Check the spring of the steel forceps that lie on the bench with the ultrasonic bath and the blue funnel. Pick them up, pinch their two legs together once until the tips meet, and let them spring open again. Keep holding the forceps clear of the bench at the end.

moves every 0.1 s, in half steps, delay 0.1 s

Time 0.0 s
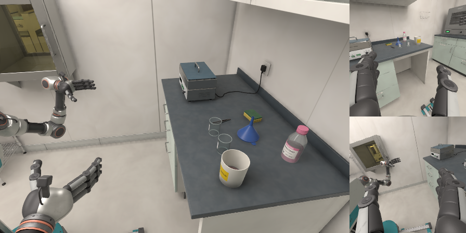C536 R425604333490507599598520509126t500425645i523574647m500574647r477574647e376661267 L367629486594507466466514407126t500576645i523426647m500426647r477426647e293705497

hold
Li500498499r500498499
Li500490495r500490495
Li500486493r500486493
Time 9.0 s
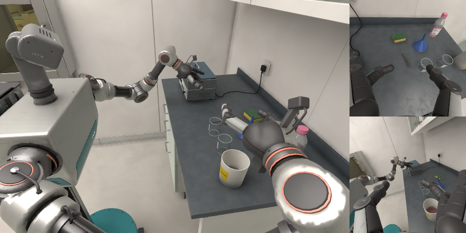C536 R537566342495507600598520503068t500450645i523602629m500536647r477602629e484623278 L532620486577562486488493401066t500550645i523398629m500466635r477398629e438647517

Rt500509500m500488500 L565570483502478529500t500491490m500510498e561488455
Rt500509500m500488500 L564572481504478528500t500489487m500506500e556480461
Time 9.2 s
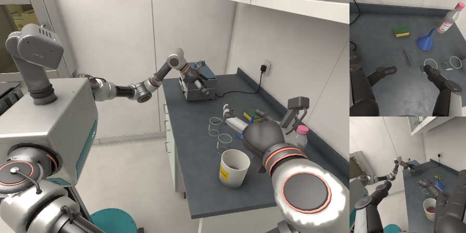C536 R537566342495507600598520503056t500455645i523602629m500529647r477602629e484624278 L539627484570571492497492400054t500544642i523398629m500472631r477398629e445645513

Rt500511500m500495500 L562572483504478528500t500489490m500504500e549462477
Rt500512500m500495500 L560574486504476528500t500491493m500502500e549456477
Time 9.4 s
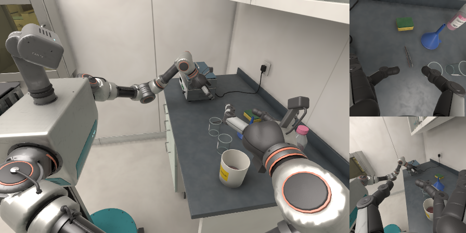C536 R537566342495507600598520503045t500460645i523602629m500522647r477602629e484623278 L546636483562578498506493400042t500537636i523398629m500477631r477398629e451643509

Rt500512500 L558576487505476527500t500493498e551456468
Rt500513500 L556576488504476526500t500494500e552458458
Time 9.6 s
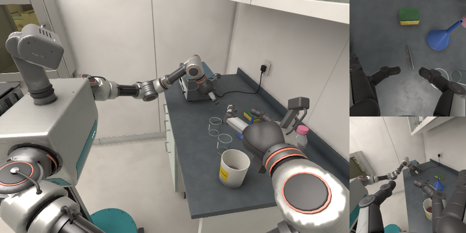C536 R537566342495507600598520503036t500466645i523602629m500520647r477602629e484624278 L553644481553585504516495401035t500531629i523398629m500478631r477398629e456639506

Rm500499500 L551572492505478523500t500494501e549464453
Rt500509497i500498502m500487495r500498502 L542566492505482520500t500495499m500504498e544466454
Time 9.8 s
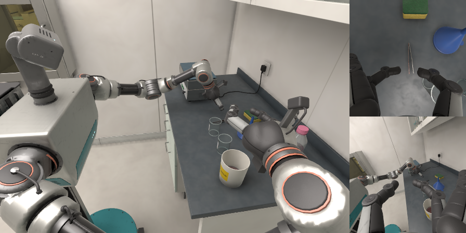C536 R537566342495507600598520503026t500474645i523602629m500518647r477602629e484623278 L560654480541590512527500404030t500527629i523398629m500479631r477398629e464632499

Rt500503500i500501500m500499500r500501500 L533556496504486514500t500498500m500501500e532474464
Rt500504499m500496499 L523546500503492508500t500498499m500504499
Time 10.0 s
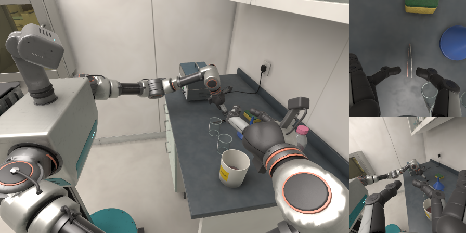C536 R537566342495507600598520503020t500477645i523602629m500516646r477602629e484624278 L563660480535592515531504405028t500525629i523398629m500479631r477398629e467630496

Rt500514495i500497503m500485493r500497503 L515534502t500499500m500498501
Rt500501500i500499500m500504501r500499500 L510524501
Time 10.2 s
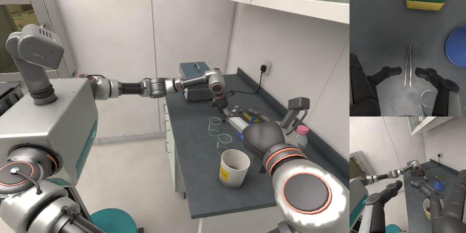C536 R537566342495507600598520503015t500480644i523602629m500513645r477602629e484624278 L566666480531594517535506406025t500524629i523398629m500481630r477398629e470628492

Rt500500501i500501499r500501499 L504514502
hold
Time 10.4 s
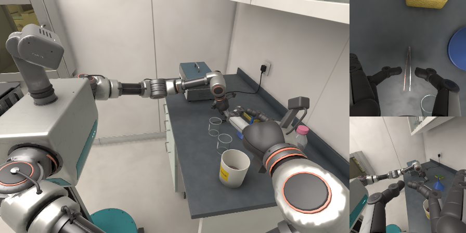C536 R537566342495507600598520503001t500486642i523600631m500505642r477600631e484624278 L567668480531593517535506406025t500523629i523398629m500480630r477398629e470629492

hold
Ri500503497r500503497
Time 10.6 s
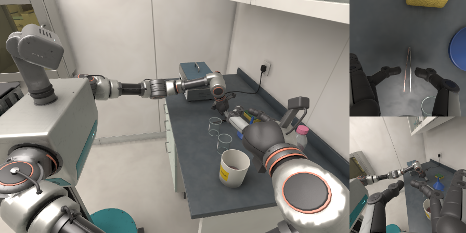C536 R537566342495507600598520503014t500482644i523600632m500515646r477600632e484624278 L567669480531593517535506406026t500523629i523398629m500479631r477398629e470629492

hold
L500504500500498500500
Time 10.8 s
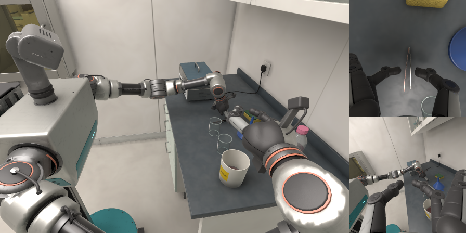C536 R537566342495507600598520503017t500481645i523600631m500516646r477600631e484624278 L567669480531593517535506406026t500523629i523398629m500479631r477398629e470629492

Ri500503497r500503497 L499508498
Ri500504496r500504496 L497510499
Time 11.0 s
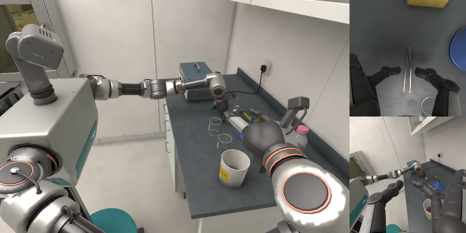C536 R537566342495507600598520503017t500481645i523600632m500517646r477600632e484624278 L567669480531593518535506407026t500523629i523398629m500479631r477398629e470629492

L498510501
L498510501
